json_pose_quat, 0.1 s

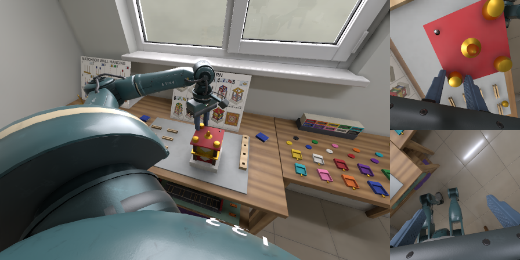R 361 -208 382, 0 0 -100, 0 -100 0, 110. L 393 369 168, 1 0 -100, -100 5 -1, 33. Base. Head 48 42. Camera 85 63 531, 49 56 -67, 75 -66 0
{"right": {"position": [0.361, -0.208, 0.382], "rotation": [0.000, -1.000, 0.000, 0.000], "gripper": 0.110}, "left": {"position": [0.393, 0.369, 0.168], "rotation": [0.001, -0.691, 0.723, -0.003], "gripper": 0.033}, "base": [0.000, 0.000, 0.000], "head": [0.845, 0.732]}

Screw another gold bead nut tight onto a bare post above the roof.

{"left": {"position": [0.393, 0.370, 0.168], "rotation": [0.000, -0.850, 0.527, -0.003]}}
